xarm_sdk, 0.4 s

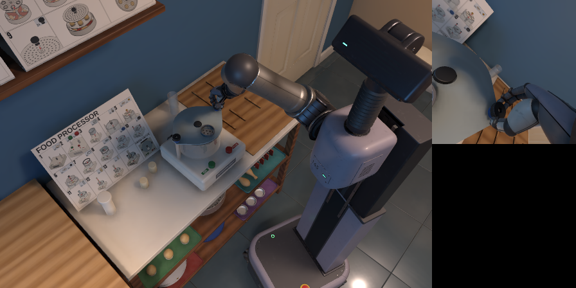R 225 -495 216, 0 0 -100, 19 -98 0, 23, tips 12 21 104, 20 57 105, 5 55 104, -9 36 47. Base. Camera 663 388 1257, -27 -54 -80, -90 44 0
arm.set_servo_cartesian([224.7, -494.9, 215.7, -179.9, -0.1, 10.8])
arm.set_gripper_position(238)
arm.move_thumb(12.0, 20.8, 104.2)
arm.move_index(19.9, 56.5, 105.0)
arm.move_middle(4.7, 55.3, 104.2)
arm.move_ring(-9.0, 35.9, 47.0)
base.move(0.0, 0.0, 0.0)

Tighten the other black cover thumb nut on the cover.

arm.set_servo_cartesian([225.8, -493.5, 216.1, -180.3, 0.0, -46.9])
arm.set_gripper_position(81)
arm.move_thumb(15.1, 38.5, 99.0)
arm.move_index(18.7, 48.5, 103.0)
arm.move_middle(4.7, 51.8, 103.0)
arm.move_ring(-9.1, 36.0, 46.8)
base.move(0.1, -0.2, 0.0)
